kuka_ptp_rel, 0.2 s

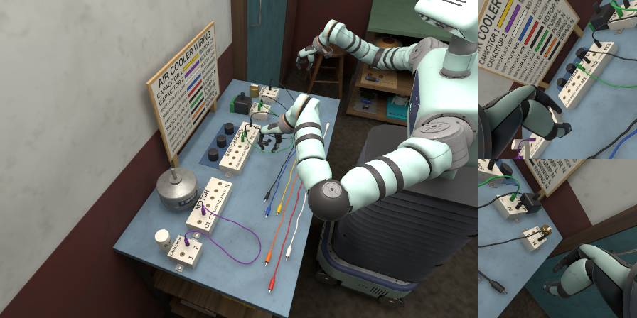R joints 33 55 -1 118 81 -117 62, 517 -350 906, -1 -16 -99, 100 5 -2, 12, tips 13 22 105, 13 56 105, 6 36 62. L joints 71 64 -53 123 83 -109 100, 517 196 905, -1 16 -99, -100 5 1, 12, tips 13 -22 104, 13 -57 105, 5 -36 62. Torso joints 180. Base. Camera 355 848 1581, 26 -63 -74, -93 -36 -2

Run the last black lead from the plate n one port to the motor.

R: PTP_REL {A1 -1.73, A2 2.39, A3 -2.71, A4 5.61, A5 -2.80, A6 -4.52, A7 5.27}
R: GRIP(12.0)
L: PTP_REL {A1 0.74, A2 2.94, A3 -3.23, A4 4.58, A5 1.04, A6 -6.99, A7 4.79}
L: GRIP(12.7)
